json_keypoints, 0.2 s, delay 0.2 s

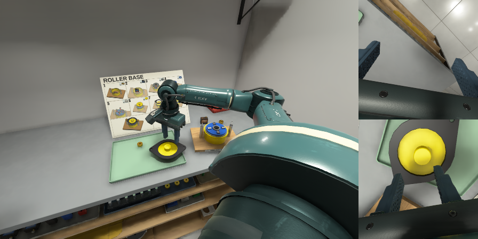R 414 -374 91, -1 0 -100, 99 15 -1, 46. L 443 98 323, 0 0 -100, 0 100 0, 110. Base. Head -48 35. Camera 89 -65 495, 55 -61 -57, -74 -67 0
{"right": {"points": [415.7, -374.4, 210.6, 381.4, -379.6, 91.0, 446.9, -369.4, 90.2]}, "left": {"points": [442.8, 98.4, 443.3, 442.7, 163.5, 323.4, 442.8, 33.5, 323.3]}, "base": [0.0, 0.0, 0.000], "head": [-0.835, 0.609]}

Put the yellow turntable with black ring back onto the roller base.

{"right": {"points": [423.2, -357.6, 195.4, 389.9, -367.0, 75.9, 453.5, -348.5, 75.1]}, "left": {"points": [442.5, 98.5, 443.7, 442.5, 163.5, 323.7, 442.5, 33.5, 323.7]}, "base": [-0.2, 0.0, 0.000]}
